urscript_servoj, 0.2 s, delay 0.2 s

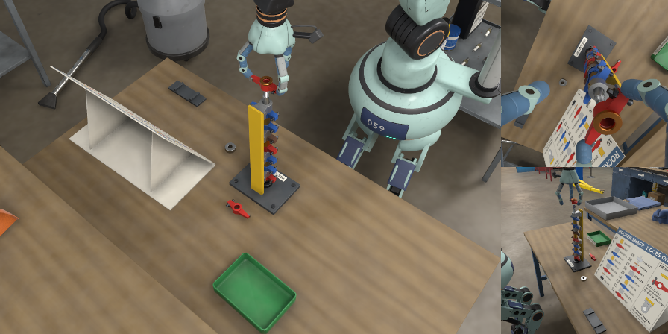R joints 30 1 93 5 77 -24, 364 -197 398, 0 0 -100, 99 -12 0, 81, tips 0 -47 147, 42 24 147, -43 24 147. Torso joints 205. Base. Camera 1076 217 1171, -49 -33 -80, -53 85 -2
servoj([0.5294, 0.0155, 1.6265, 0.0947, 1.3493, -0.4190])
rq_move(110)
set_thumb([0.000, -0.047, 0.147])
set_index([0.042, 0.024, 0.147])
set_middle([-0.043, 0.024, 0.147])
set_torso([0.205])
set_base([0.000, 0.000, 0.0000])

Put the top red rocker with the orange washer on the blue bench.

servoj([0.3314, 0.0049, 1.6264, 0.0635, 1.3431, -0.2166])
rq_move(138)
set_index([0.031, 0.022, 0.146])
set_middle([-0.032, 0.021, 0.146])
set_base([0.000, 0.000, 0.0001])
